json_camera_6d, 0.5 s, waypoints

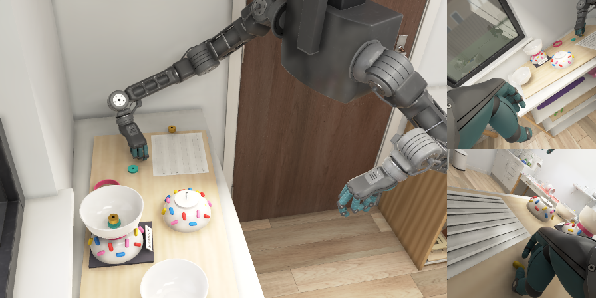R -311 30 1791, -3 79 61, 59 51 -62, 11, tips 17 28 107, 18 66 108, 6 43 74, -10 40 66. L 335 150 1221, -4 77 63, 98 -10 19, 40, tips 15 -19 125, 23 -74 125, 6 -74 125, -10 -40 66. Base. Camera 1183, 4 -78 -63
{"right": {"position": [-0.311, 0.030, 1.791], "rotation": [0.804, -0.343, 0.486, 0.593, 0.510, -0.623], "gripper": 0.011, "thumb": [0.017, 0.028, 0.107], "index": [0.018, 0.066, 0.108], "middle": [0.006, 0.043, 0.074], "ring": [-0.010, 0.040, 0.066]}, "left": {"position": [0.335, 0.150, 1.221], "rotation": [-0.209, -0.626, 0.751, 0.977, -0.099, 0.189], "gripper": 0.040, "thumb": [0.015, -0.019, 0.125], "index": [0.023, -0.074, 0.125], "middle": [0.006, -0.074, 0.125], "ring": [-0.010, -0.040, 0.066]}, "base": [0.000, 0.000, 0.000]}

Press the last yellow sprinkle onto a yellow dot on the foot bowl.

{"right": {"position": [-0.311, 0.039, 1.799], "rotation": [0.802, -0.341, 0.491, 0.597, 0.508, -0.621], "gripper": 0.011, "thumb": [0.018, 0.027, 0.107], "index": [0.018, 0.065, 0.108], "middle": [0.006, 0.043, 0.074], "ring": [-0.010, 0.040, 0.066]}, "left": {"position": [0.334, 0.150, 1.221], "rotation": [-0.209, -0.626, 0.751, 0.977, -0.098, 0.190], "gripper": 0.040, "thumb": [0.015, -0.019, 0.124], "index": [0.023, -0.074, 0.125], "middle": [0.006, -0.075, 0.125], "ring": [-0.010, -0.040, 0.066]}, "base": [0.000, 0.000, 0.000]}
